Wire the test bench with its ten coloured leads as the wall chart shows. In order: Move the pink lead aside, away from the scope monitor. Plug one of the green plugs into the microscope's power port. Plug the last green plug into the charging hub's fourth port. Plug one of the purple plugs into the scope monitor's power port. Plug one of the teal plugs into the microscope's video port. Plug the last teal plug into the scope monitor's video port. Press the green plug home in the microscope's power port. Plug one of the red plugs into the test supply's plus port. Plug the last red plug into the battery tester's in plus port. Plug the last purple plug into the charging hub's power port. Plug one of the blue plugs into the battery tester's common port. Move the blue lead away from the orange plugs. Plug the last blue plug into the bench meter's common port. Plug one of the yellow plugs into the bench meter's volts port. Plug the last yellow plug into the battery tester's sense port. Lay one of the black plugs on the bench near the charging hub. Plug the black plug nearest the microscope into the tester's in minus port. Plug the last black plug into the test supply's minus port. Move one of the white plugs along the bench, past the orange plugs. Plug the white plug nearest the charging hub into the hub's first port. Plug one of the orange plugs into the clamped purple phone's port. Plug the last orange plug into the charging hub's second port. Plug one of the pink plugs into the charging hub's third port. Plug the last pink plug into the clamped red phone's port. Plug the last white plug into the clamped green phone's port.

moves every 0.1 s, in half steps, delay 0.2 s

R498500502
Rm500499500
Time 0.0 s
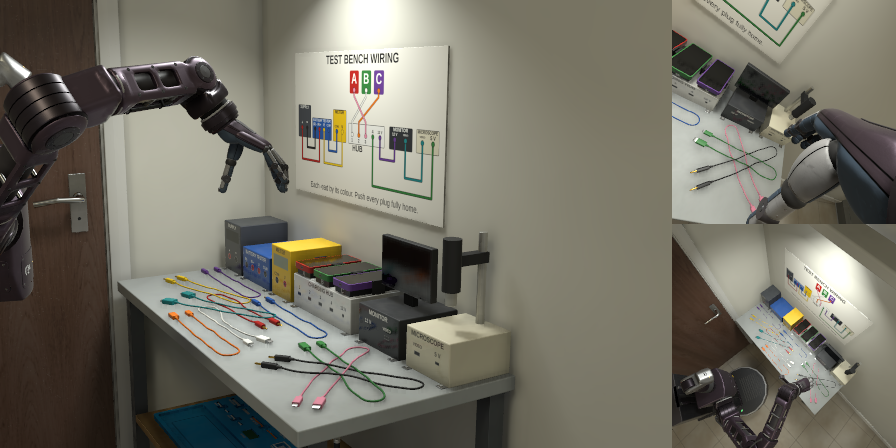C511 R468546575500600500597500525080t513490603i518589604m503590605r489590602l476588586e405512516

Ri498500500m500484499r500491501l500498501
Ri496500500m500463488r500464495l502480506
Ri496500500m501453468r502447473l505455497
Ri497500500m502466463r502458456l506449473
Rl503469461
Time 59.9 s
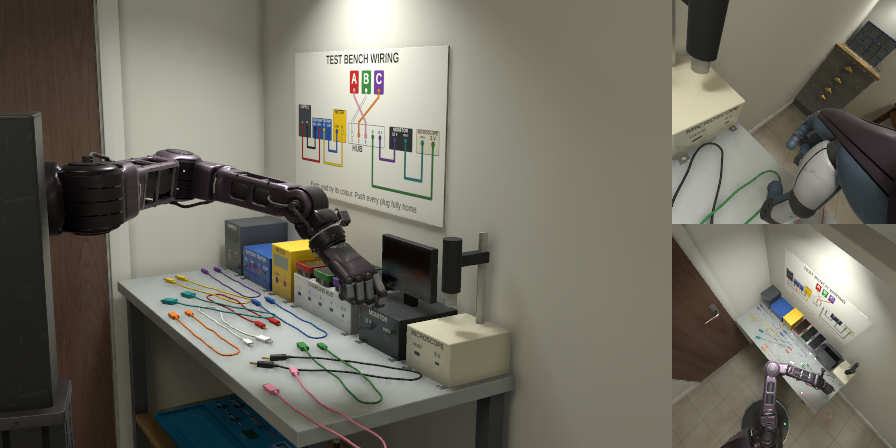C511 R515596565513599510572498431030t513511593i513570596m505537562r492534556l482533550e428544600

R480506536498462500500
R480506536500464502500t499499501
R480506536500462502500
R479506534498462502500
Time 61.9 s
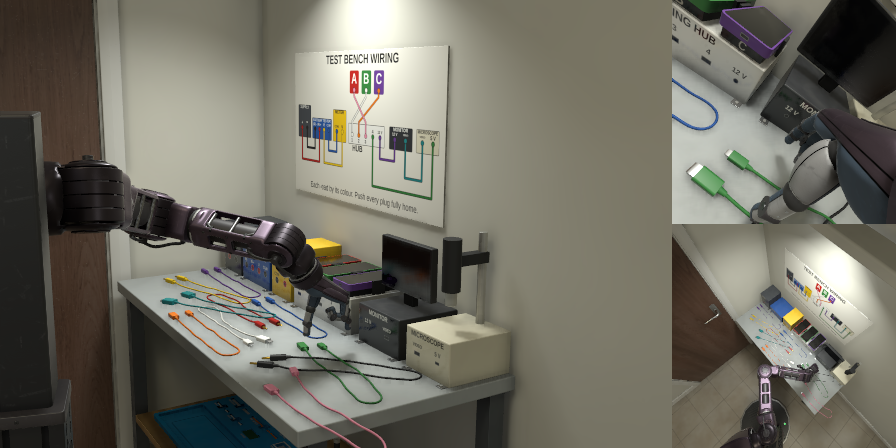C511 R499617601497600508591500542050t512497605i512581605m505537562r492534556l482533550e417564598

R498498498
hold
R502498512505500493500
R506498534511502480500
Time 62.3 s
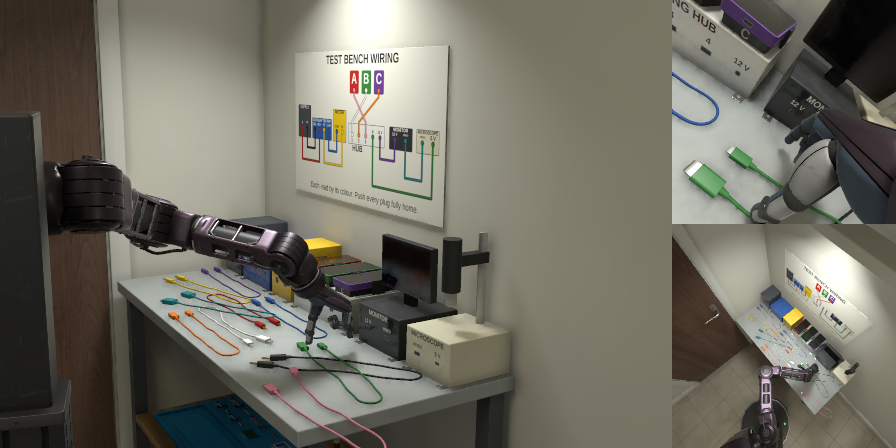C511 R500621601496600508591500542050t512497605i512581605m505537562r492534556l482533550e418565598

R507504543514502473500
R507514539512502474500
R506522525507502483500
R502524510
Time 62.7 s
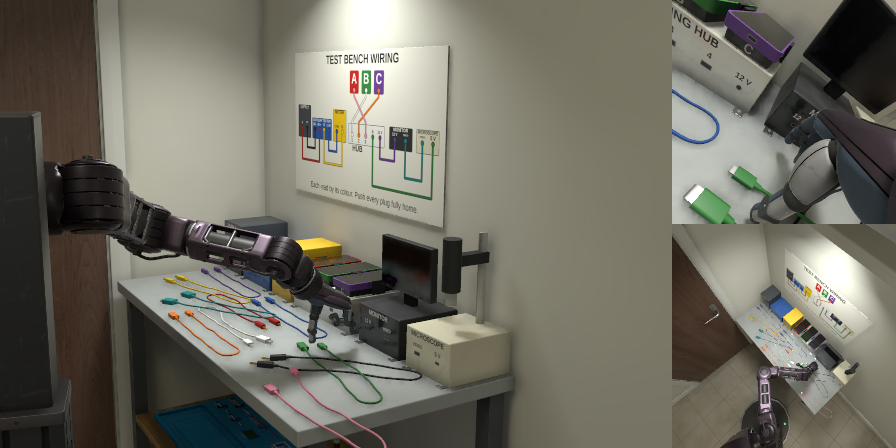C511 R502621606505599512591490541050t512497605i512581605m505537562r492534556l482533550e414569597

R494518499502500498500
R485508492
R480506489e486502498
R478506490
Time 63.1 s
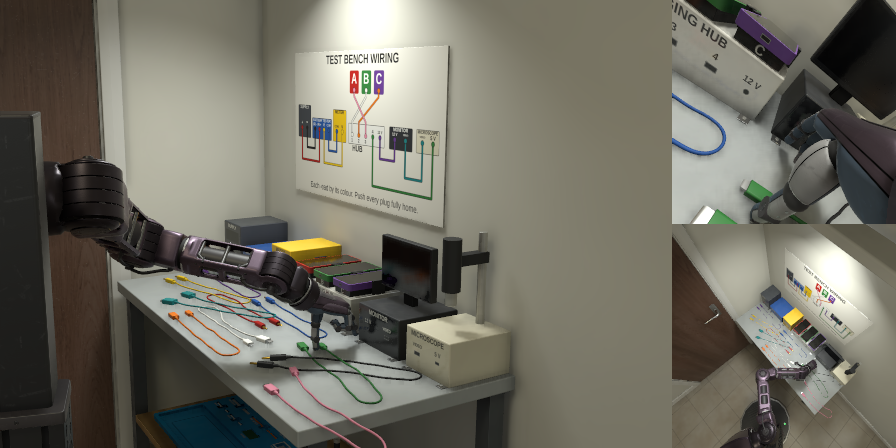C511 R503625611515597516589479540049t512497605i512581605m505537562r492534556l482533550e411574594

R476506490t500494499
R474506490t500493498
R476506490t500491498
R476506490t500491498
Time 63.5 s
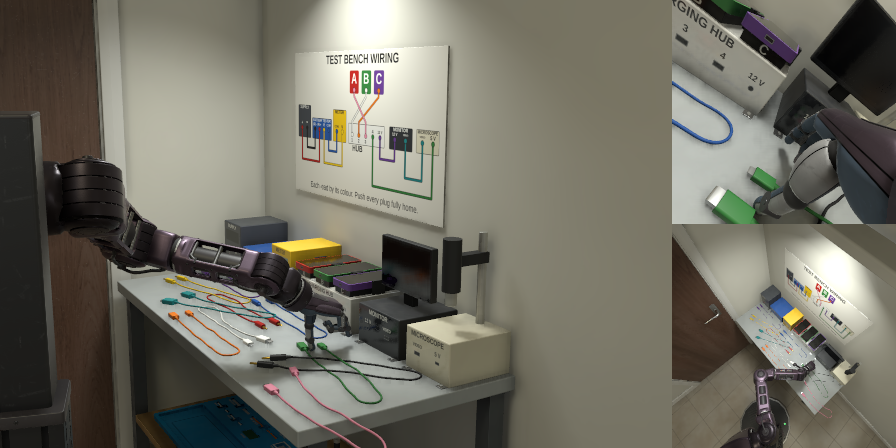C511 R499625609515597517589479540044t512502605i512581605m505537562r492534556l482533550e408574594

R480498491t501499497i500494494
R487482494t501507491i500488486
R503474493499500504500t500511487i500490487
R516478485492500515500t500510489i501491492
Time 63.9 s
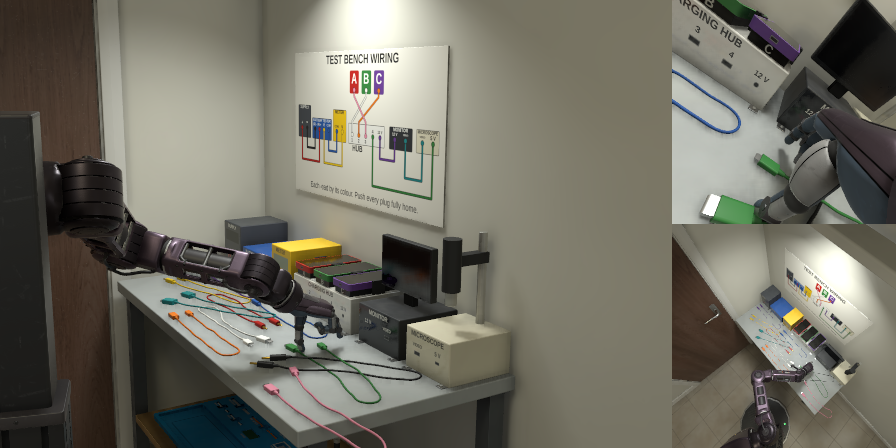C511 R495625607515597516589480540046t512499604i512579604m505537562r492534556l482533550e404575594

R525488478490500524500t500509494i501490498
R529490477489500528500t501511498i501489500
R521492482491500522500t501510499i500495500
Rt501504500i500499500
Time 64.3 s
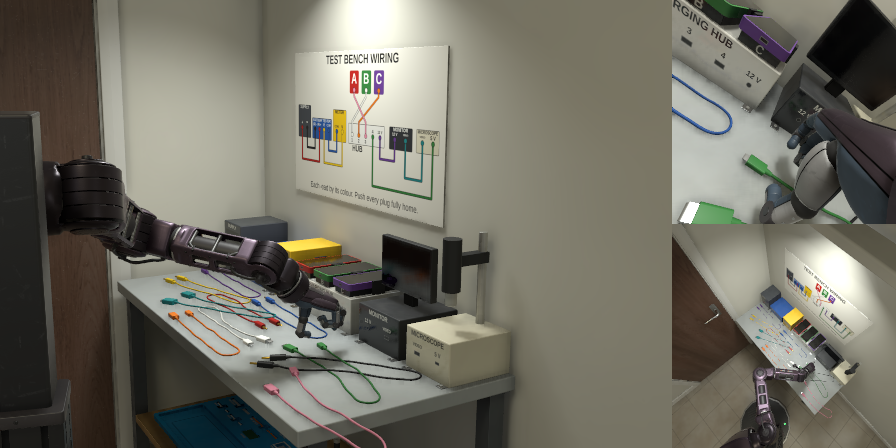C511 R497622604506599512591490541026t513512591i513564591m505537562r492534556l482533550e410569597

R499498496t500498500i501498499m500500499r500500499
Rt500497500i500498500m500499500r499500500
Rt500502500
Rt500501500
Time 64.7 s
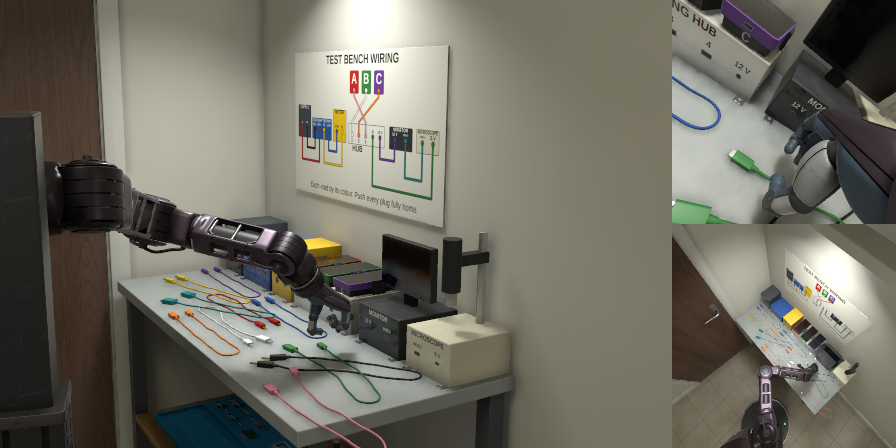C511 R500621602496600508591500541015t514520591i514559591m505537562r492534556l482533550e417565598

Rt500504499i500496499m500500499r500500499
R499498496t500502500i500500501m500501500r501500500
Rt500503499i500498499
Rt501501500i500502500
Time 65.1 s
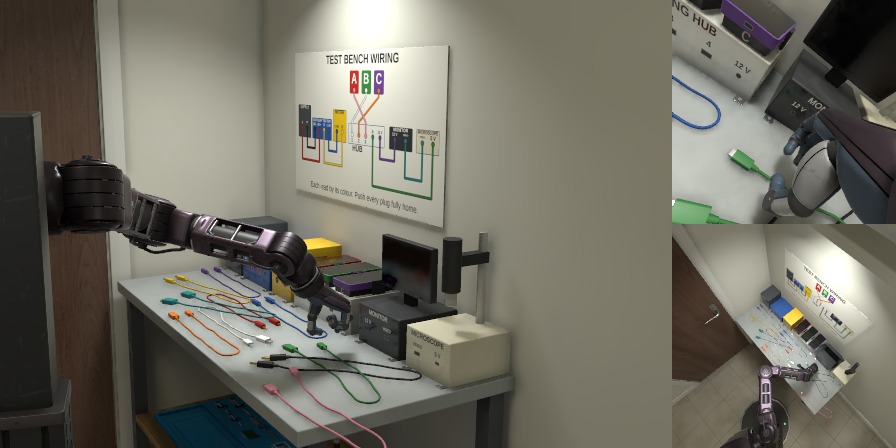C511 R500621602496600508591500541013t514520590i514556591m505536562r491534555l482533550e417565598

hold
Rt500499501
hold
R498502500
R490518516e496500501
R485536529500498500500
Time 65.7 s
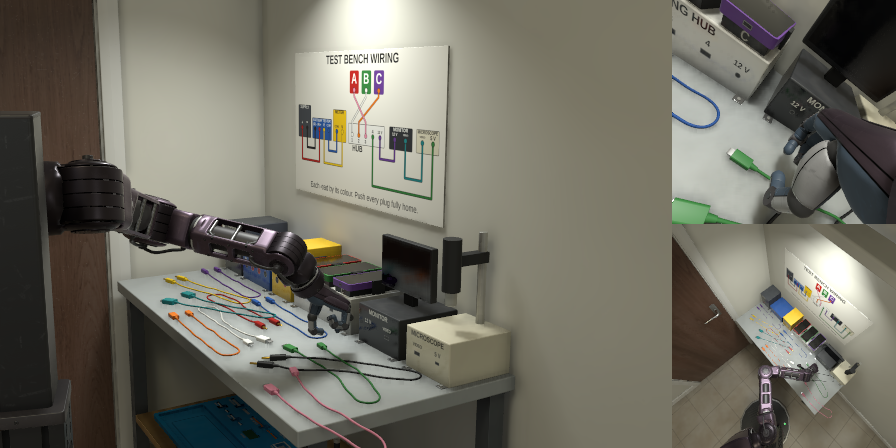C511 R500621602496600508591500541012t515522590i515557591m505537562r492534555l482533550e417565598

R484542527
R490538516
R495530505500500500500
R498522500
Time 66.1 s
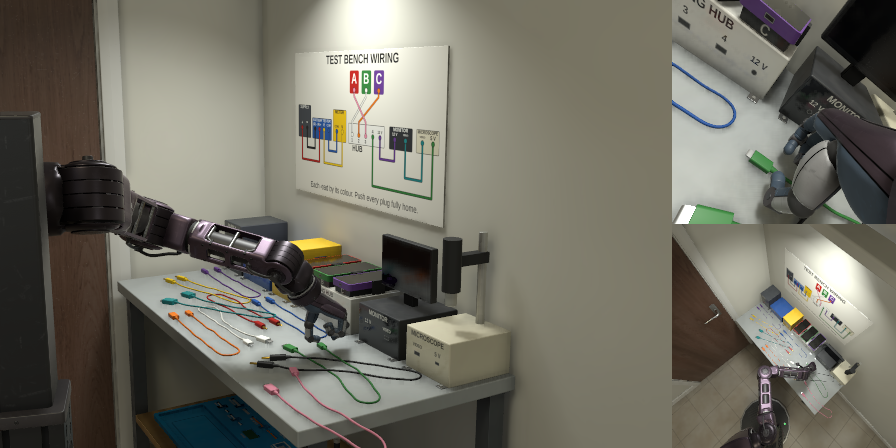C511 R498627606496600508591500542012t514522591i515557591m505537562r492534555l482533550e415567597

R498512498
hold
Rt500504501i500496501
hold
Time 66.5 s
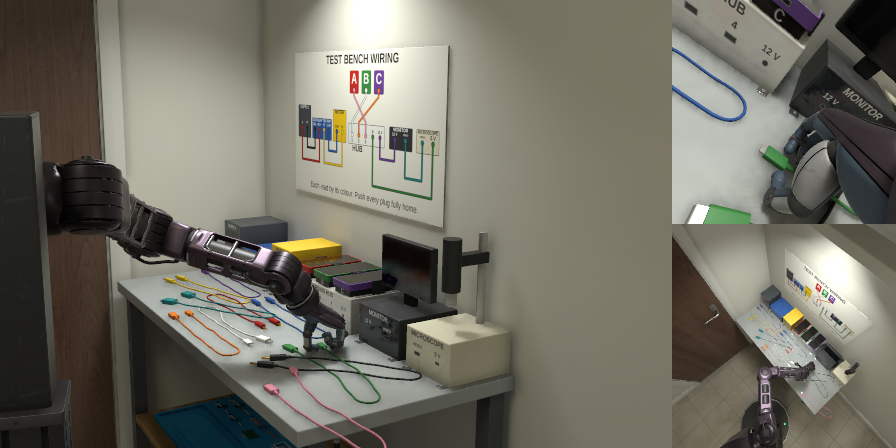C511 R498631607497600508591500541012t514522590i515557591m505537562r492534555l482533550e415570596

Ri500496501
Ri500496501
Ri500496501
Rt500498501i501496501
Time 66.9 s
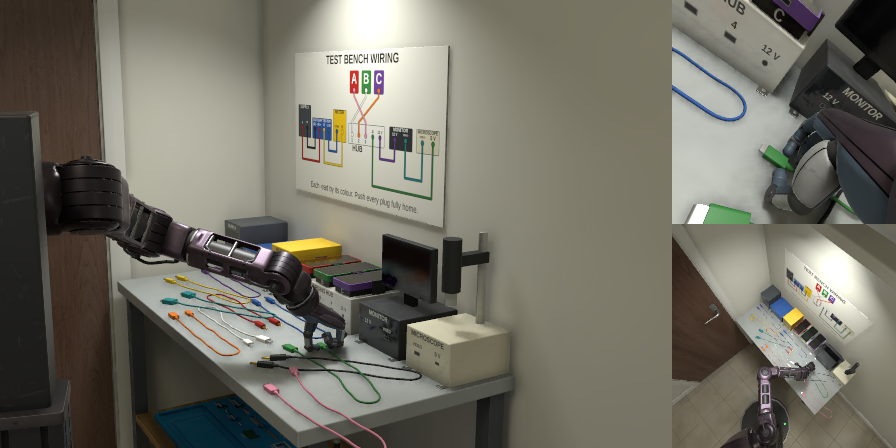C511 R498631607497600508591500541008t514525590i515554591m505537562r492534555l482533550e415570596

Ri501496501
Rt500497501i501496501
Rt500499501i500500501
Rt500507498i500495497m500500499r499500499
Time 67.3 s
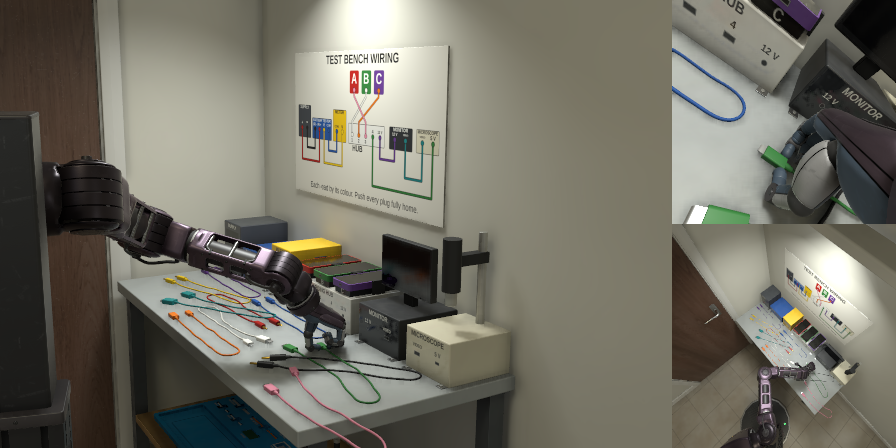C511 R498631607497600508591500541005t515525590i516549591m505537562r492534555l482533550e416570596

Rt501515493i502488492m500500497r500500497l500500498
Rt502520490i503483489
Ri503485490m500500497
Ri504484490m500500497r500500498l501500498
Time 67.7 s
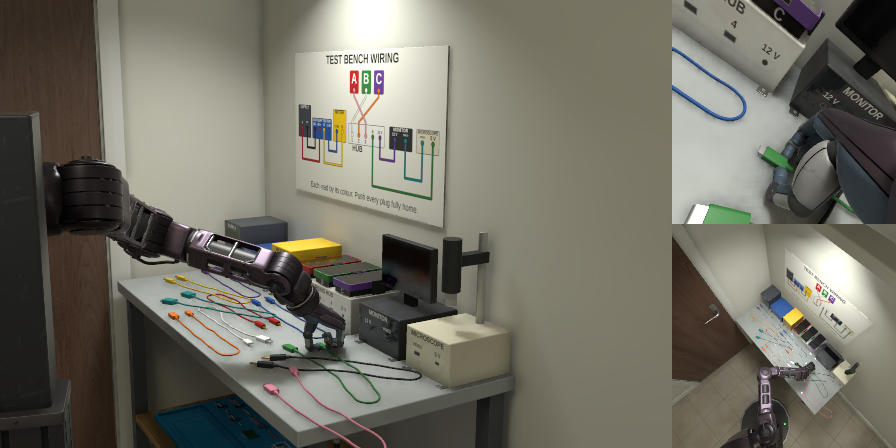C511 R498632607496600508591500541002t515527589i516547590m505537561r492534554l482533549e415570596

Ri503484490r500500498
Rm500500497r500500498l500500498
Rr500500498l500500498
R498502498
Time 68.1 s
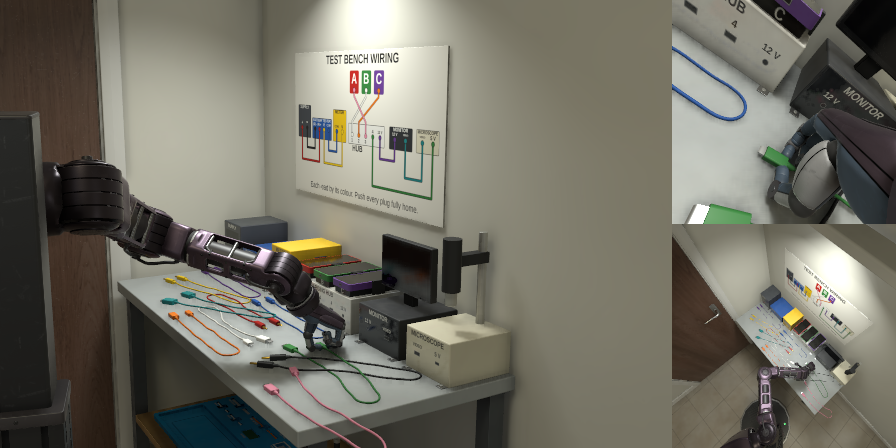C511 R498632607497600508591500541001t514528588i516547589m505537558r492534552l482533547e415570596

R497486494t503517491m500500498r499500498l500501498
R496466488
R495440483
R494424477m500501498r500501499l500501499
R493408471500502500500e498444514
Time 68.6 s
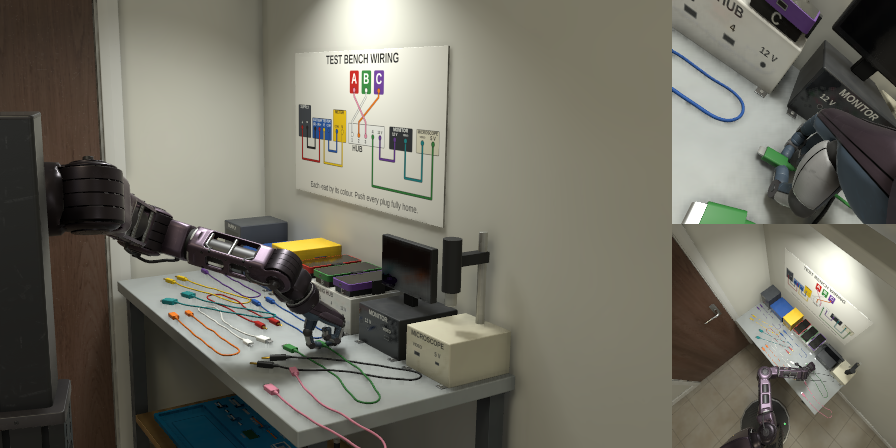C511 R497630607496600508591500542001t514528589i516547590m505537554r492533549l482534544e415568597

R496404464500506500500e501432516
R505422457500516500500e508444511
R514446451502528500500r500501499
R520472452504536499500
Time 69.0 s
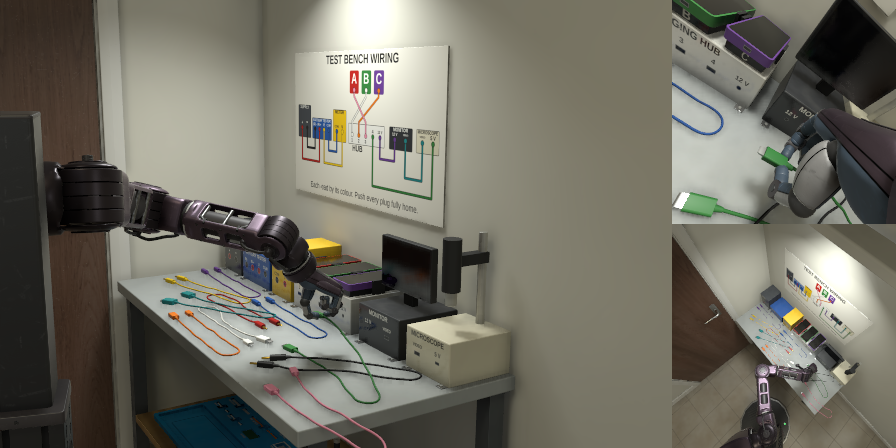C511 R497611601497600508592500540002t514528589i516547590m505538552r492534548l482535543e414558600

R523492454504538499500
R525500457502538500500
R525502457502538500500
R523502458502538498500
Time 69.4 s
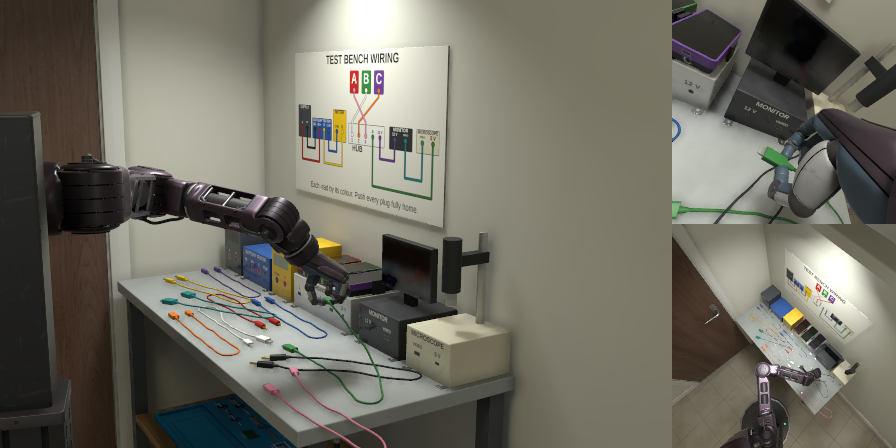C511 R501604591499599511598499518002t514528589i516547590m505538552r492535547l482535543e416552601

R523502458504538497500
R523500458504538497500
R523502458502538498500
R523502458502538498500
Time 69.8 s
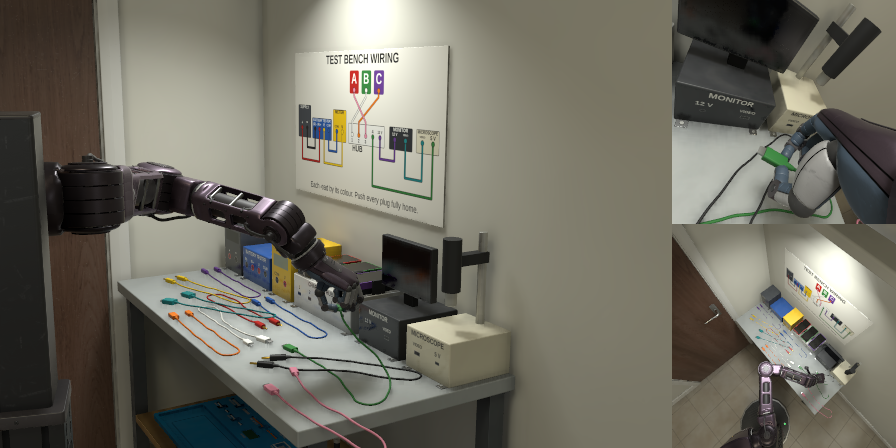C511 R506605583503599513600498491002t514528589i516547590m505538552r492535547l482535543e420550601

R523502458502538498500
R523500458501540496500
R523500458501538496500
R523502458501538496500
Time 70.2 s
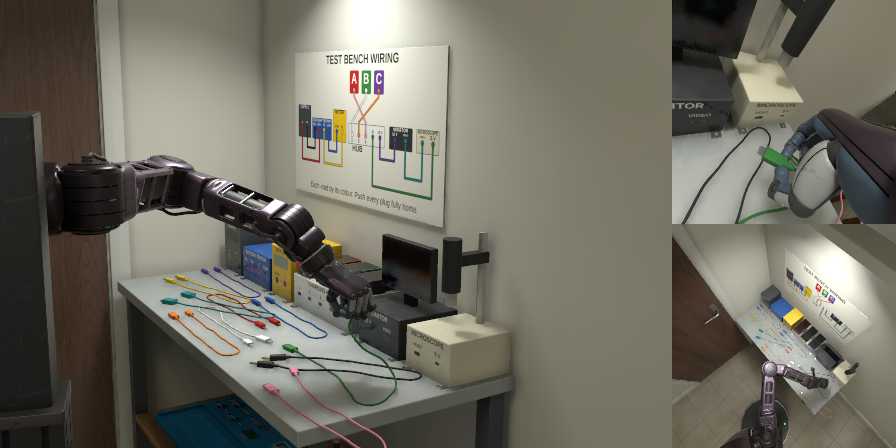C511 R512606574508599513593497464002t514528589i516547590m505538552r492535547l482535543e426547600

R525502457502538498500
R525502457502540498500
R524502460501538496500e539494489
R522502460501538496500
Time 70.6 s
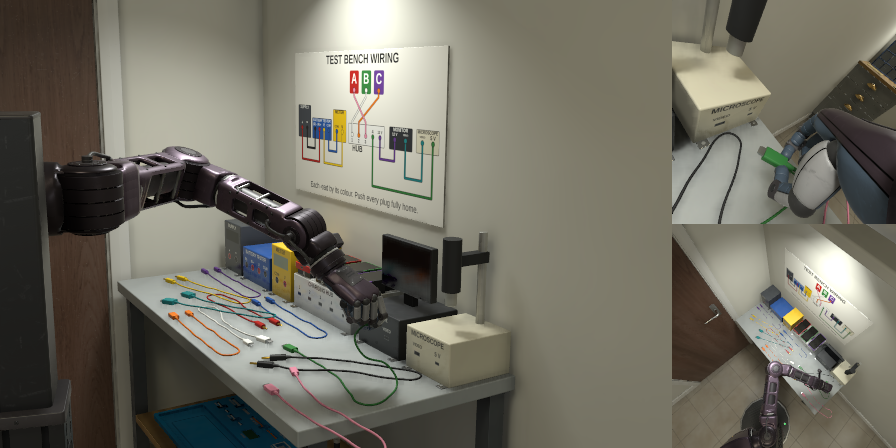C511 R517606566514598511579496439002t514528589i516547590m505538552r492535547l482535543e433543599

R524506461501538496500
R531528466501536496500
R537554478499530496500t504518490r500501500
R534572494500518498500
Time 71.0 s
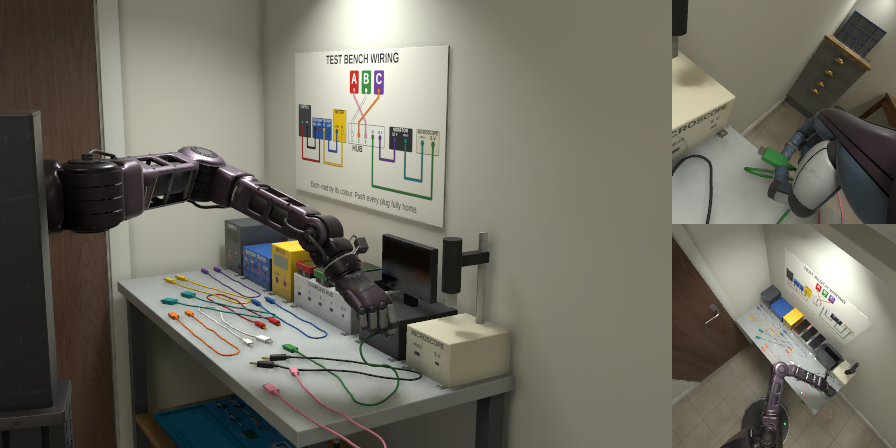C511 R523607558519598508560495420002t514528589i516547590m505538552r492535547l482535543e440545597

R527576506
R515550508
R503518504
hold
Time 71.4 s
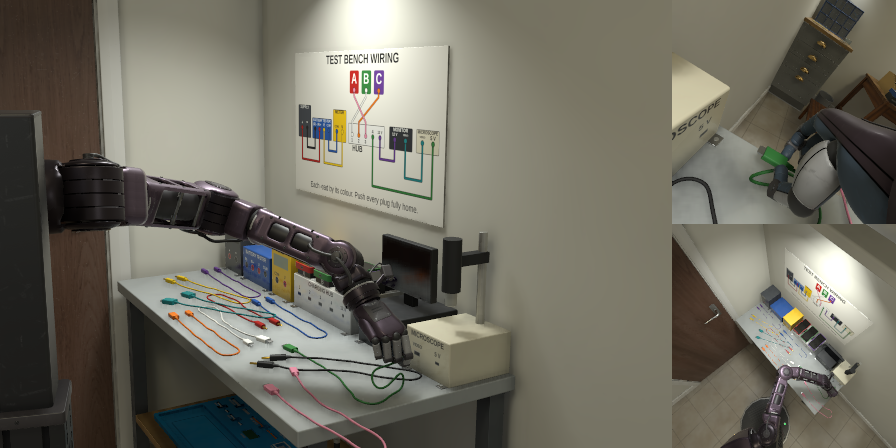C511 R530618555521598505548494412002t515528589i516547590m505538552r492536547l482535543e446560592

hold
hold
hold
hold
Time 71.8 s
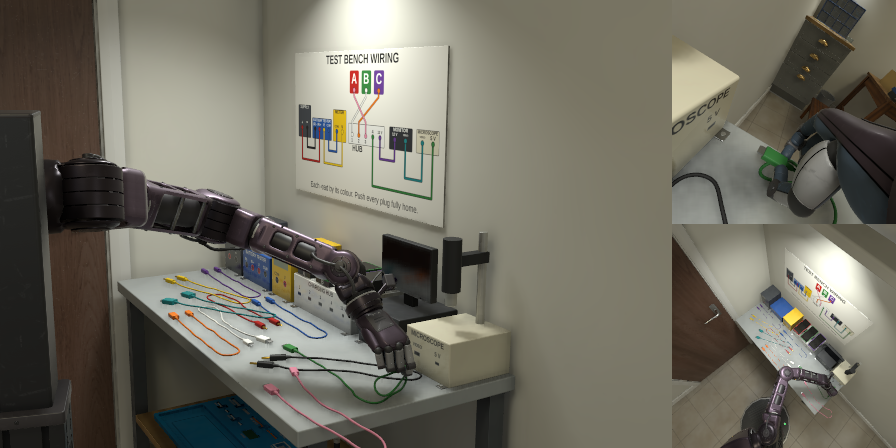C511 R531623556521598505548494412002t515528589i516547590m505538552r492536547l482535543e447562591

hold
hold
hold
R520502511500502500500
R539506524500504500500
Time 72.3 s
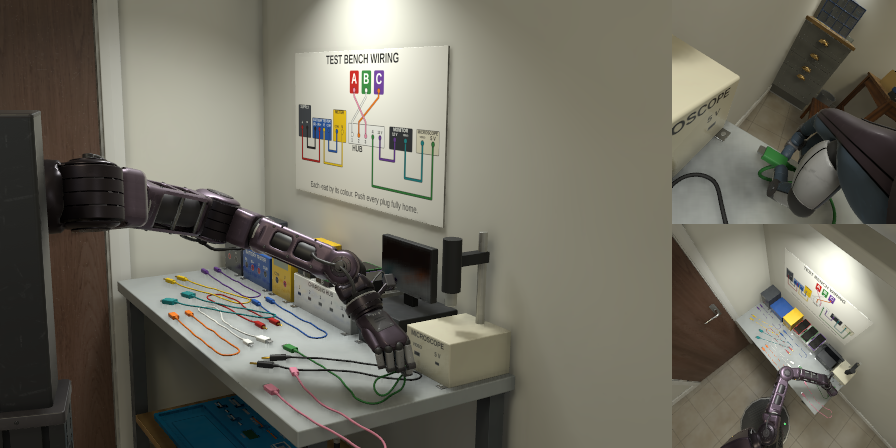C511 R531623556521598505548494412002t515528589i516547590m505538552r492536547l482535543e447562591

R543506525500504498500
R534504521502502498500
R525502514502502500500
R518500511502504500500
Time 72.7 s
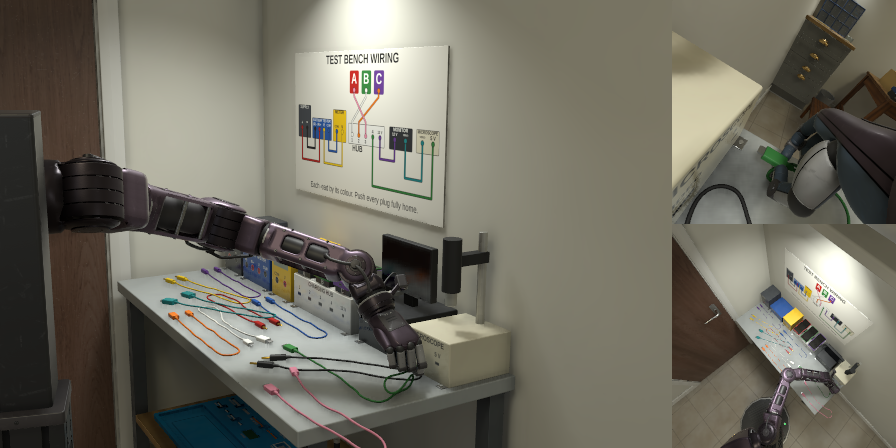C511 R537624560521598504546494411002t515528589i516547590m505538552r492536547l482535543e451566588

R513498508
R509498507500502500500
R505498503
hold
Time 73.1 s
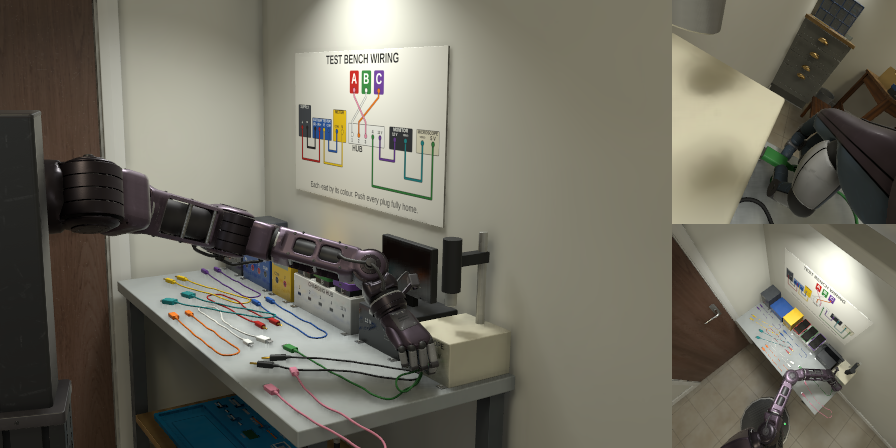C511 R542624562522597504544494410002t515528589i516547590m505538552r492536547l482535543e454567585

hold
hold
hold
Rt505519488i504481487
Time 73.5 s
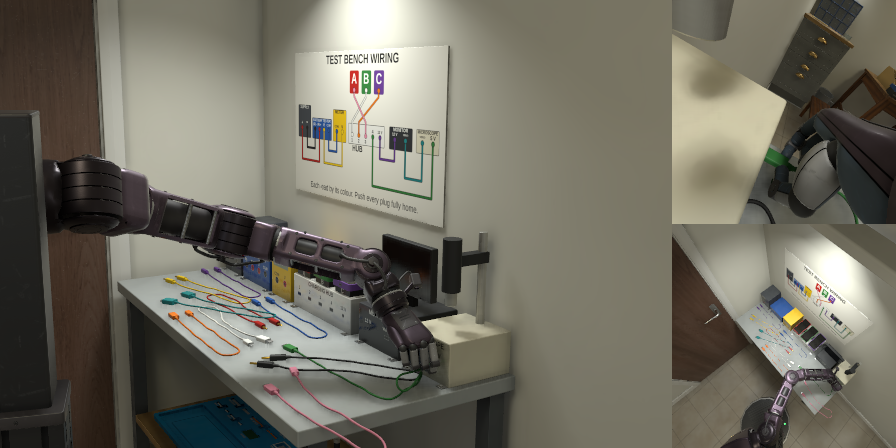C511 R542624563522598504543494410001t514528589i516547590m505538552r492536547l482535543e455568584

R503500504500500498500t505521487i505480486
R505500505500506498500t505523486i505478485
R505498507500510500500i505478484
R507498507500514500500
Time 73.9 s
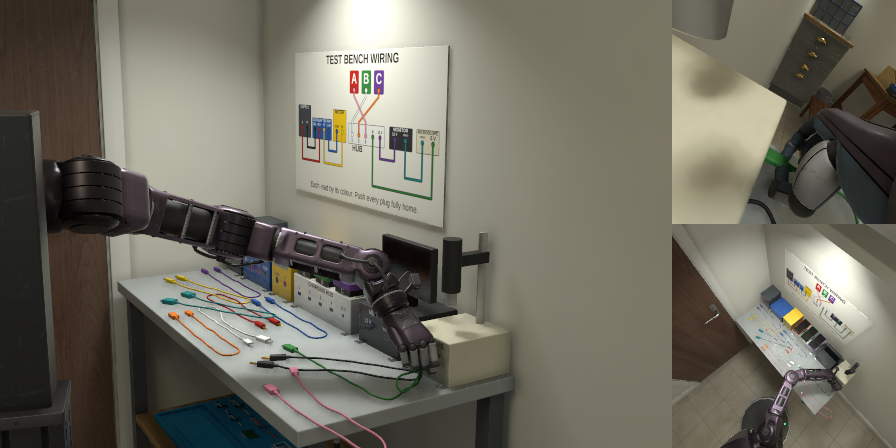C511 R542624563522597504543494410001t514529589i516547591m505538552r492536547l482535543e455568584

R510500509500514500500t507523485i506478482
R509500507500514500500
R507498505500512500500
R507498503500508500500
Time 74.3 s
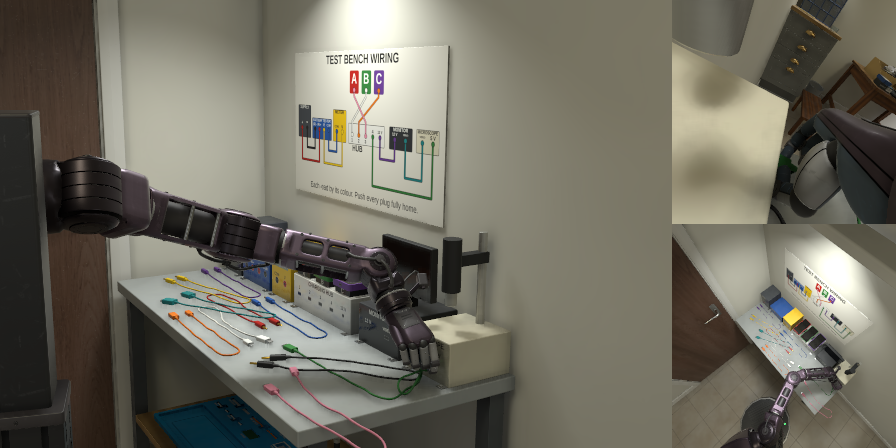C511 R543624564522597502535494406001t512529589i515547592m505538552r492536547l482535543e457569582

R508500501502504500500
R507500503
R507500505
R507500505500500500500
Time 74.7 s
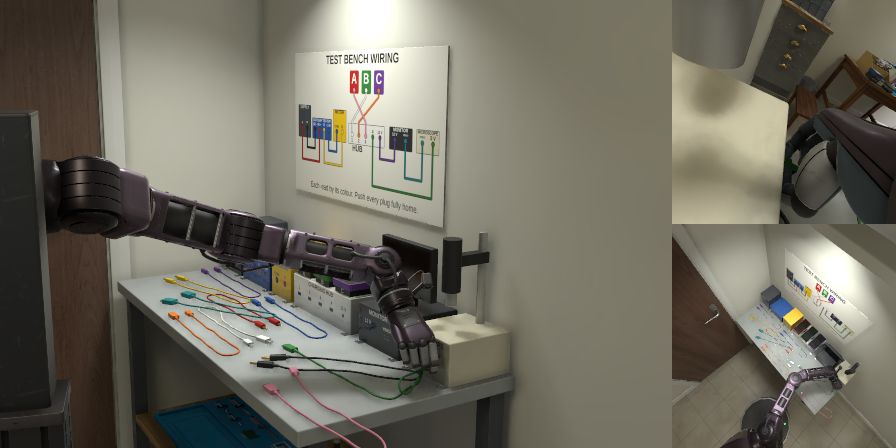C511 R543624564523597501528494404000t511530588i515547592m505538552r492536547l482535543e460569580

R509498503t509521487i506478481
R507498505
R507500507
R509500505
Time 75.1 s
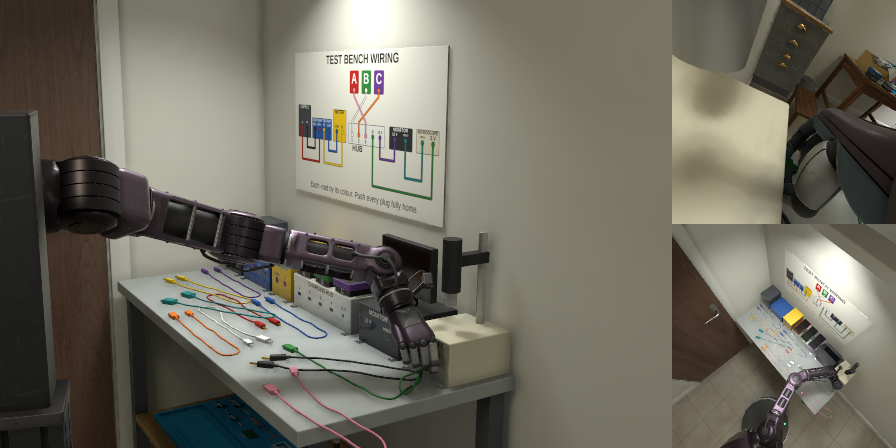C511 R544624564523597501528494404000t510530588i515547592m505538552r492536547l482535543e460569580

hold
hold
R507500507
hold
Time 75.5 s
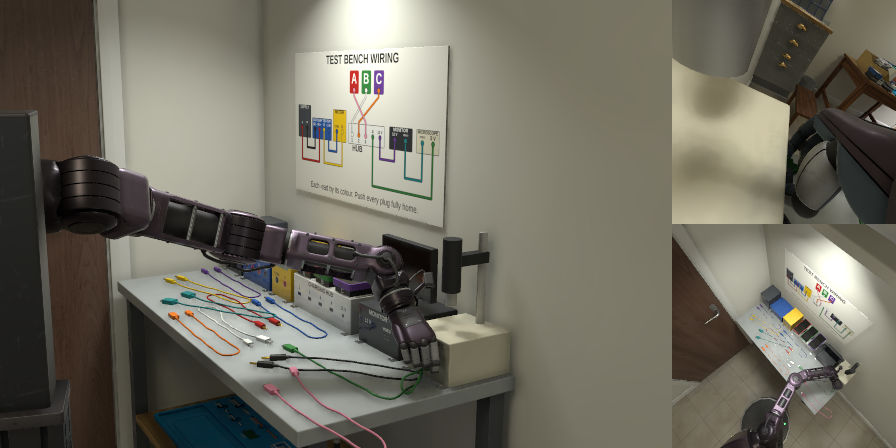C511 R544624564523597501528494404000t510530588i515547592m505538552r492536547l482535543e460569580

R509500505t511521487
R509500507t508521487
hold
hold
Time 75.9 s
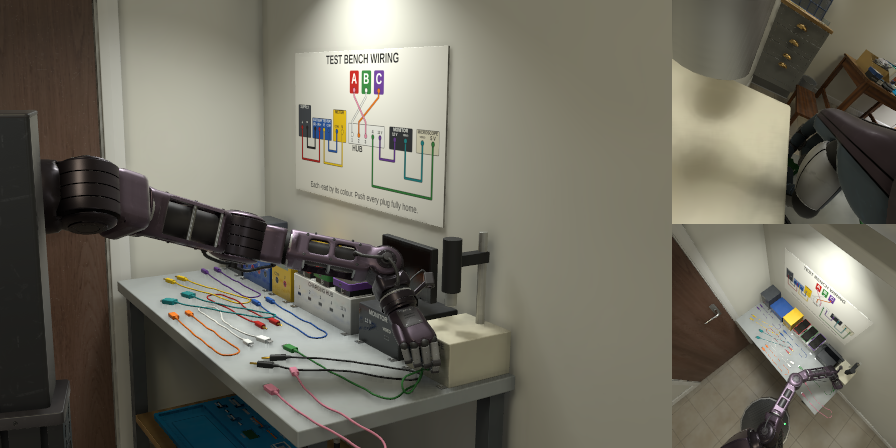C511 R544624564523597501528494404000t510530588i515547592m505538552r492536547l482535543e461569580

hold
R502500502500488500500e494492511
R502500500500476500500t507516491i504482487
R500498500500480500500t502506498i501493497
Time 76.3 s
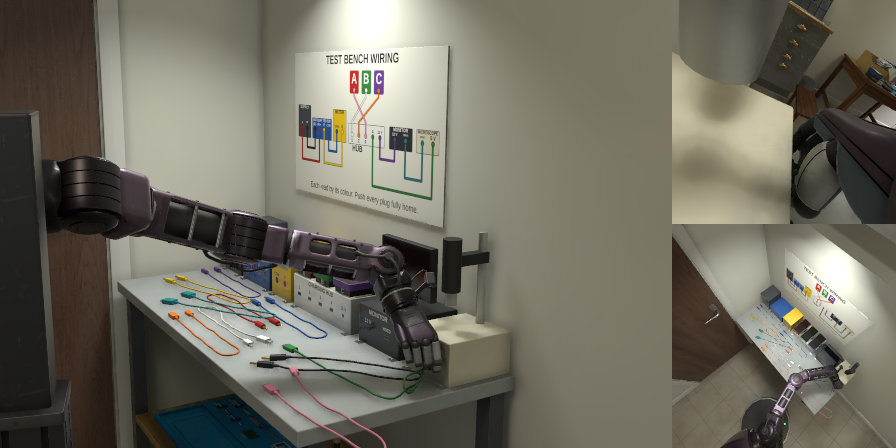C511 R545624564523597501528494404000t508531588i515547592m505538552r492536547l482535543e461569579

Rt500499500i500501500
R500500502t500497500i500503500
Rt500495500i500504499
Rt503492502i499507499m500499504r500500503l500498502
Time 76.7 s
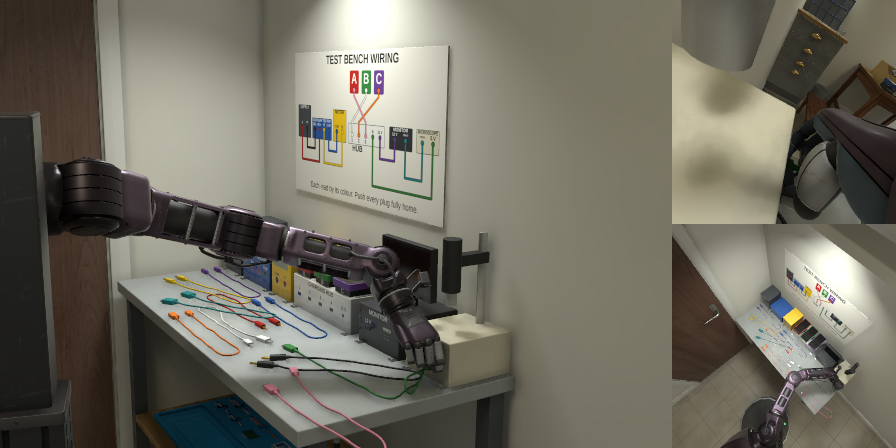C511 R545624564522597503538494408001t508529588i515549593m505538552r492536547l482535543e459567582

Rt505493502m500499505r500499503l501498503
Rt505499502i499503500m500500505r500498506l500499504
R498496498m500500505
R495486497t502502500m500500505r500500503l500500501
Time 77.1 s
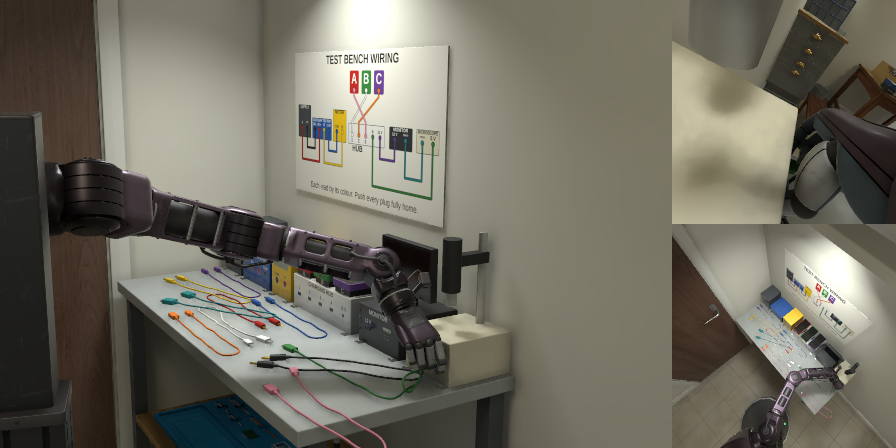C511 R545624564522597503539494408012t511521590i514555591m505537555r492535549l482534545e459568582

R491474493t501501500m500499504r500500502l500500501
R480464489r500500502l500500501
R471456485500496500500
R458450477500494500500l501499502
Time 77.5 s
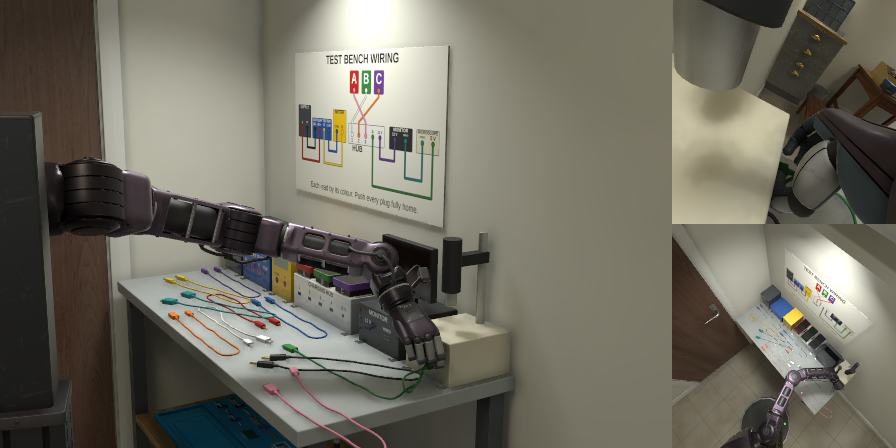C511 R544622564522597503539494408011t514523590i514556592m505537561r492534554l482533547e458566584

R444446469500492500500e460452537
R439444464500492500500l500500501e457442536
R444450467498492500500l500500501e462444529
R464470480
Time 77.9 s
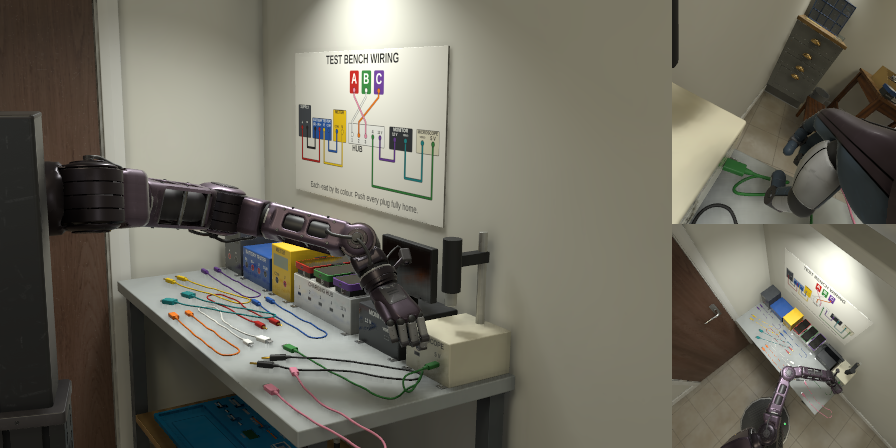C511 R537612559522597505542495409010t514523591i514556592m505536562r492534555l482533549e450558591

R487488492
hold
hold
hold
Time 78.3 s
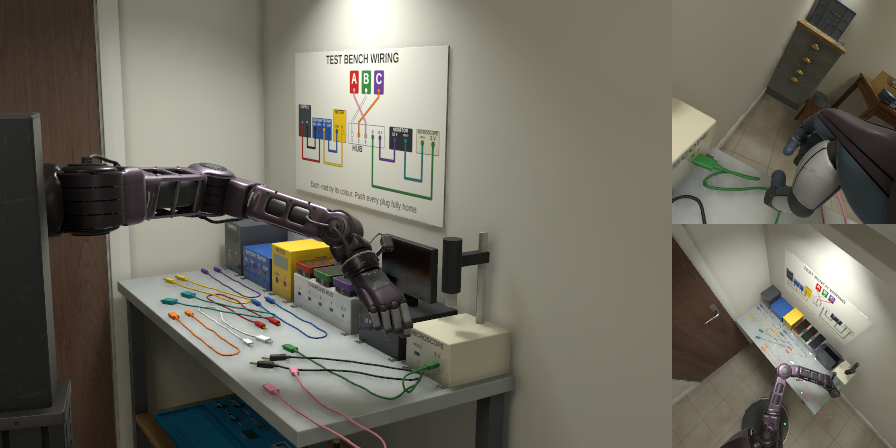C511 R529605555522597505545494411010t514523591i514556592m505536562r492534555l482533550e445550595

B504501500
B516504500
B531509500
R493498507500500498500 B543512501
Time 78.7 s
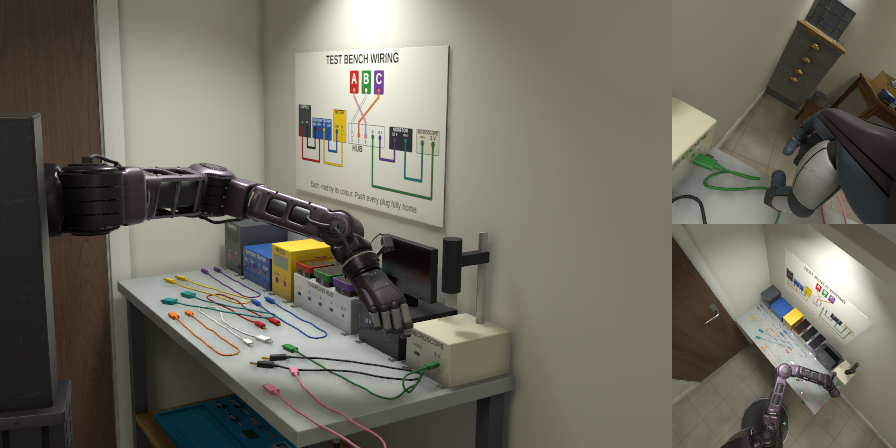C511 R529605555522598505545494411010t514523591i514556592m505536562r492534555l482533550e445550595

B548514501
B546513501
B534510500
B519505500
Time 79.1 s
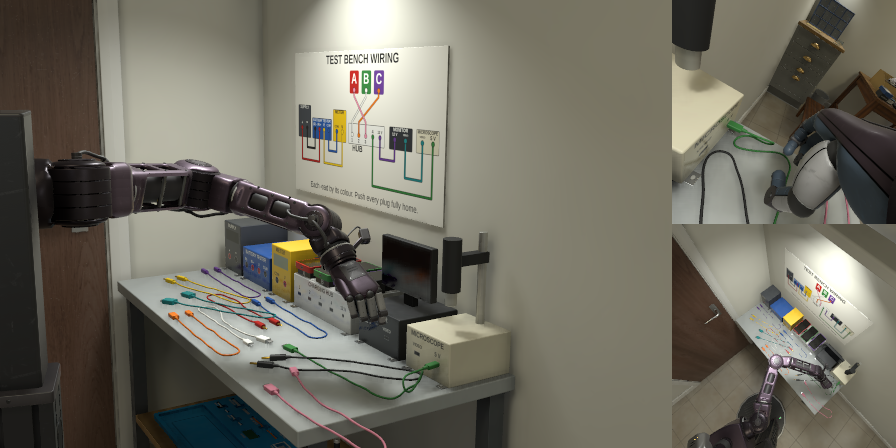C511 R518605573522597505545494411010t514523591i514556592m505536562r492534555l482533550e435550610

hold
hold
hold
hold
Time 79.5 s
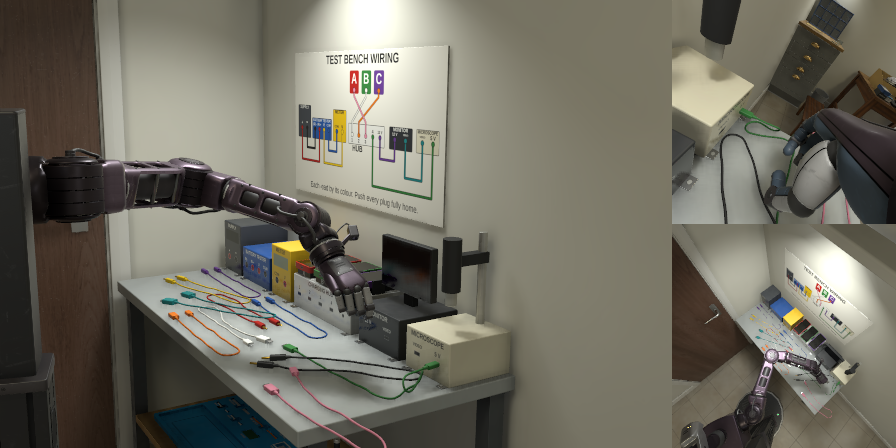C511 R515605579522597505545494411010t514523591i514556592m505536562r492534555l482533550e431550618

hold
hold
hold
hold
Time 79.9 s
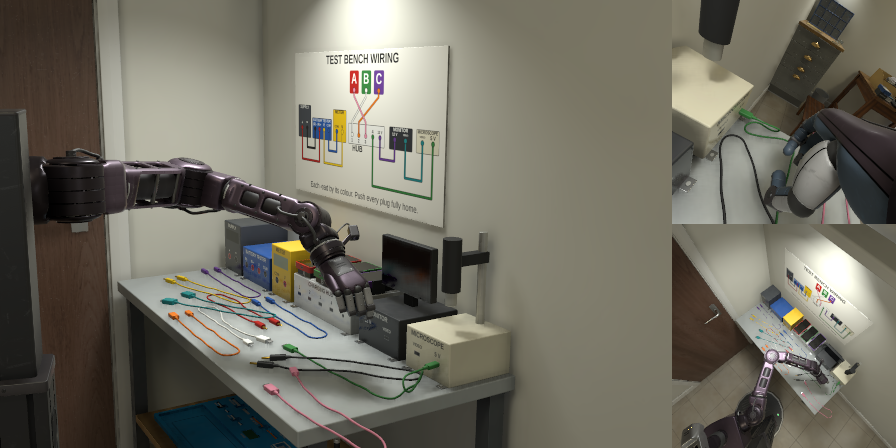C511 R515605578522597505545494411010t514523591i514556592m505536562r492534555l482533550e431550618

hold
R494500501500498502500
R490502502501494508500
R486504502502490514500e504486499
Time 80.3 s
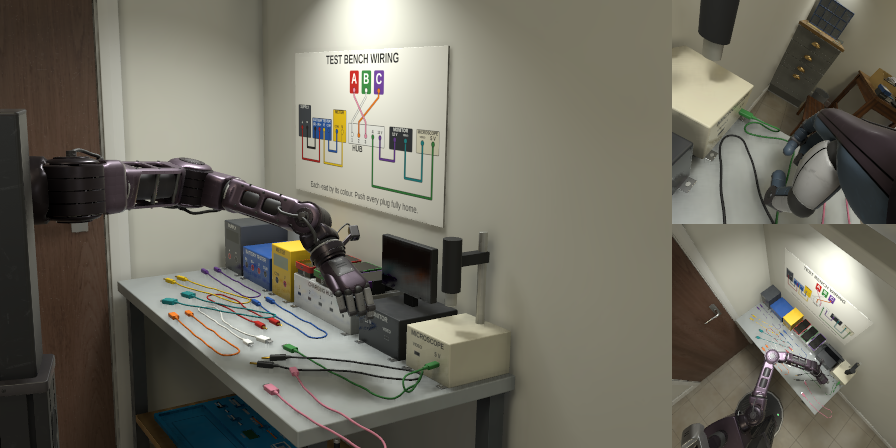C511 R515605578522597505546494411010t514523591i514556592m505536562r492534555l482533550e431550618

R480506503505484517500e504484499
R475508508508480521500e504480499
R471508511508474525500e510474496
R468508514511468529500e510472496
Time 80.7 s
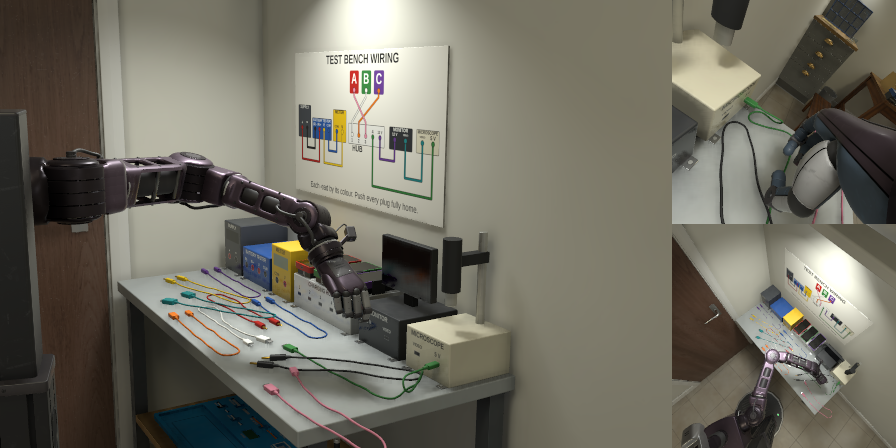C511 R512607579513599508552500414010t514523591i514556592m505536562r492534555l482533550e431548618

R464508516513462528500e513468494
R461508519515456528500e515462491
R459504523518452525500e516458489
R460500525520446521500
